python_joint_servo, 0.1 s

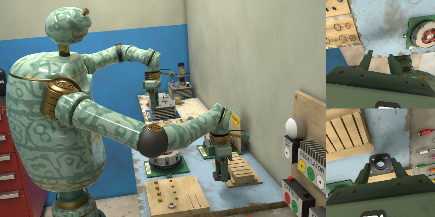R joints 73 35 -73 78 104 -107 74, 554 -236 912, 2 0 -100, -1 -100 0, 60. L joints 102 55 -93 125 129 -109 85, 388 221 1045, 0 0 -100, -34 -94 0, 45. Torso joints 354. Base. Camera 242 -1300 1519, 11 94 -31, 99 -14 -7
right.servo_j([1.275, 0.617, -1.273, 1.359, 1.823, -1.869, 1.300])
right.gripper.move(0.060)
left.servo_j([1.785, 0.961, -1.625, 2.178, 2.251, -1.903, 1.477])
left.gripper.move(0.045)
torso.move(0.354)
base.move(0.000, 0.000, 0.000)

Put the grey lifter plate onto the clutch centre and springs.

right.servo_j([1.297, 0.609, -1.322, 1.540, 1.871, -1.914, 1.499])
right.gripper.move(0.050)
